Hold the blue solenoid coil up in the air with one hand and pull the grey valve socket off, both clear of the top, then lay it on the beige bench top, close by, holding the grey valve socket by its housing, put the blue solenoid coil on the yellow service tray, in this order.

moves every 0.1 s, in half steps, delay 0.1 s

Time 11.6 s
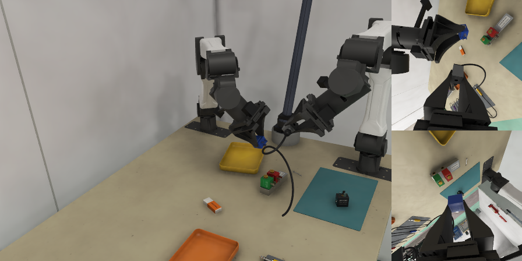C525 R535622487565576493564450558028 L551601463427568508564572472020

hold
hold
hold
hold
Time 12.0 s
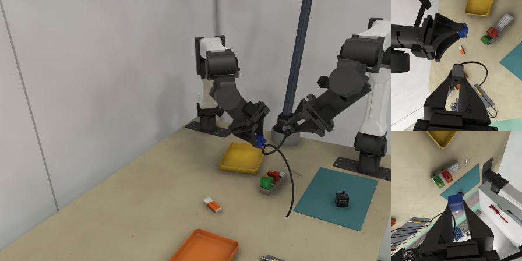C525 R535622488565576494565449557028 L551601463427568508564572472020

hold
hold
hold
hold
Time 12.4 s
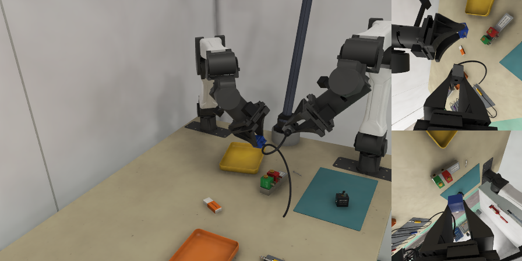C525 R535622488565576494565449557028 L551601463427568508564572472020

hold
hold
hold
hold
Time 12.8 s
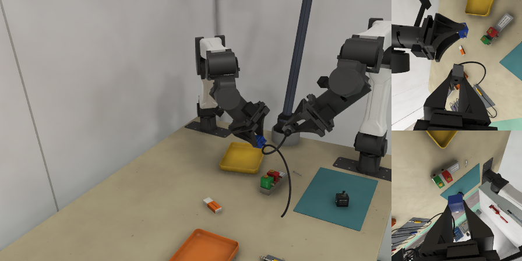C525 R535622488565576494565449557028 L551601463427568508564572472020

hold
hold
hold
hold
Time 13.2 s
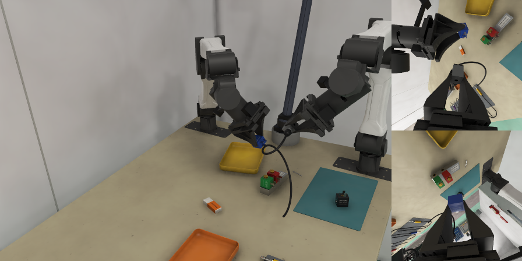C525 R535622488565576494565449557028 L551601463427568508564572472020

hold
hold
hold
R496510520504504508500 L498524482492494488500
R497502534496506514500 L498546470484488476500
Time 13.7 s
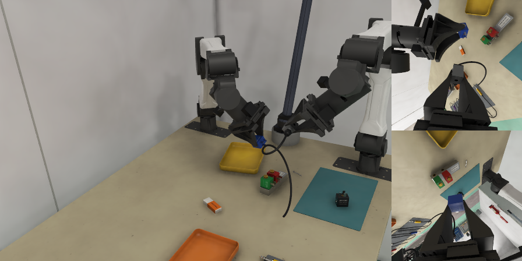C525 R535622488564576494565449557028 L551602463428569508564571471020

R495492550488508518500 L497564458475482468500
R497482560480510520500 L497574456473482464500
R497488570482512524500 L499578454471480462500
R493502576486514526500 L499580452469480460500
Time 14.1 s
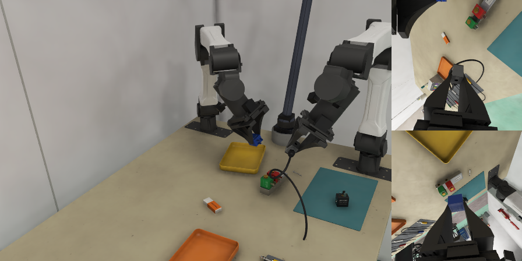C525 R534624498554583487574461555028 L551614455445582488581550469020

R491520580490514526500 L501584452469478460500
R489532582492514526500 L501590452469480460500
R489536578492514526500 L501594458471480464500
R489538574492514526500 L501600466471482466500
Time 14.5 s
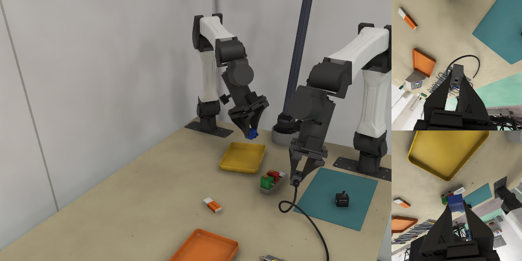C525 R532629513536590478584479550028 L552630446472589463595520474020

R493538566492514522500 L502602484480486474500
R495536554490512520500 L504598502488492484500
R495532544492510516500 L504586512
R495528536494508514500 L502574514
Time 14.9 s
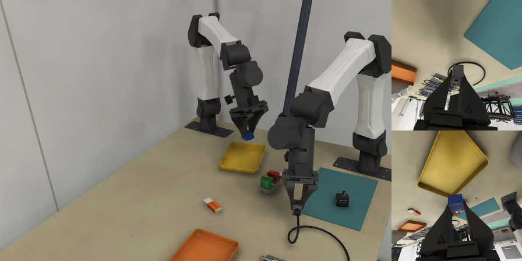C525 R531637526520594472590494544028 L553648444488586451598503481020

R496522528494506510500 L502558512498498498500
R496516520494504506500 L504544510
R498508510494504504500 L504530508
hold
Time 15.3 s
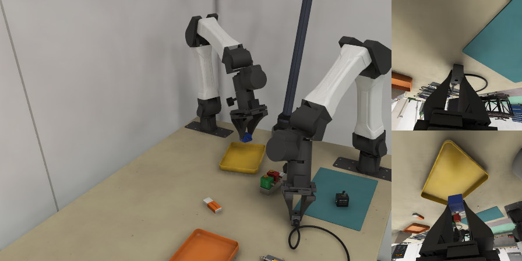C525 R530642532513595471591500541028 L552655445487585448598503481020

hold
hold
R496512494500504498500 L508522512504500496526
R492526492506506498500 L506518510
R492534490508508498500 L504514508504500498500
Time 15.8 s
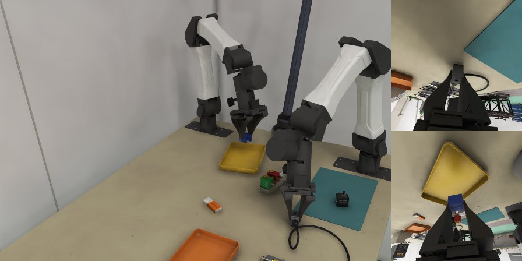C525 R530642532512595470591501540028 L552655444487584448598503481020

R490538488508508498500 L502504506502500500500
R490540490508506498500 L500480504
R494542494506504498500 L500452504500500502500
R498542496504502498500 L496420510498500506500
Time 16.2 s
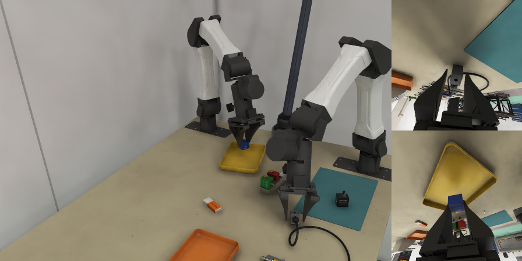C525 R528648530512596475593498536028 L552655444488585448598503481046

R500542498 L494400512
R500538498 L496400520
R500534500 L500410526496498504500
R500528500502500498500 L506428526
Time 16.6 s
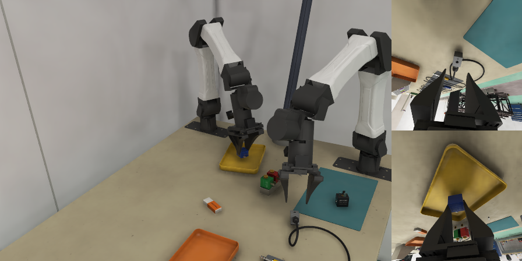C525 R527655529511596476594498535028 L553640447487584448598504481046

R500522500 L506444520
L504464512
hold
hold
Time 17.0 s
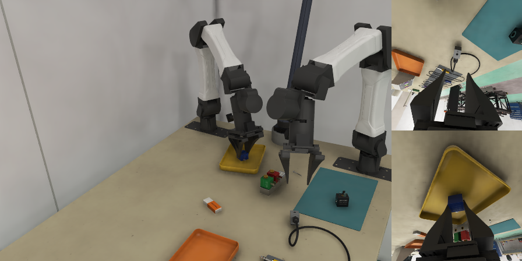C525 R527657529512596476594497534028 L554631451487584448598504482046

L498484500
R500516500502500500526
R500514500
R500512500
R500508500500500498500
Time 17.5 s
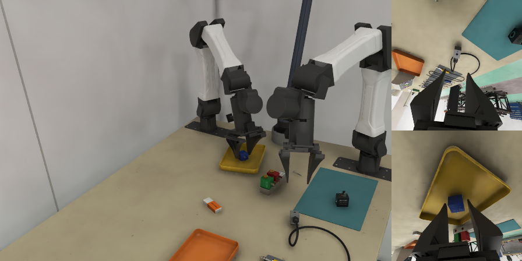C525 R527658529511597476594498534055 L554631451487584448598503482046

R500500500
R500480498498500498500
R502452498
R502422496
R500404496494500496500
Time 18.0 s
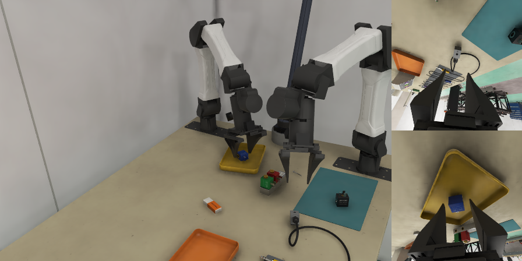C525 R527655530511597478594497534054 L554631451487584448598503482046

R498402502
R496412508
R496428510
R496444510
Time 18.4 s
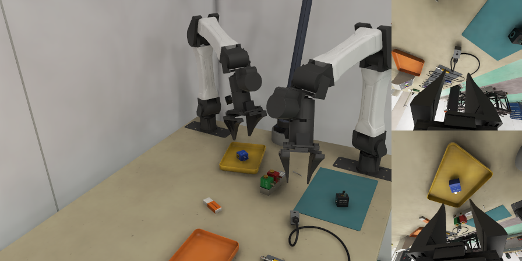C525 R526639531512596476594497534054 L554631451487584448598503482046

R498462508
hold
R500486500
hold
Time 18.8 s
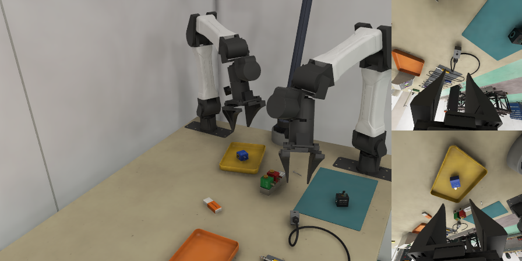C525 R526633532512596476594497535054 L554631451487584448598503482046

hold
hold
hold
hold
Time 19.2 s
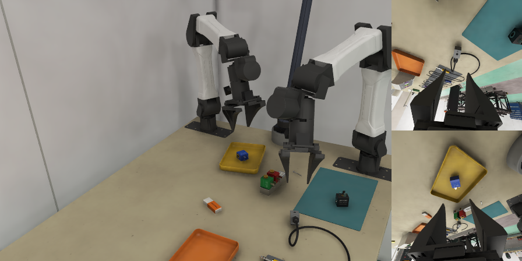C525 R526633532512596476594497534054 L554631451487584448598503482046

hold
hold
hold
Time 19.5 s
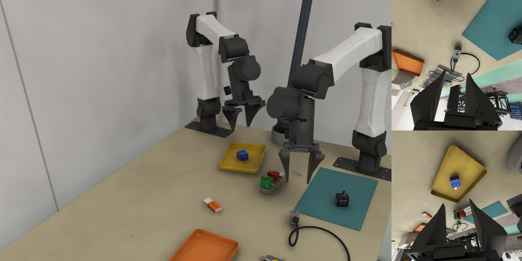C525 R526633532512596476594497534054 L554631451487584448598503482046

hold
hold
hold
hold
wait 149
done
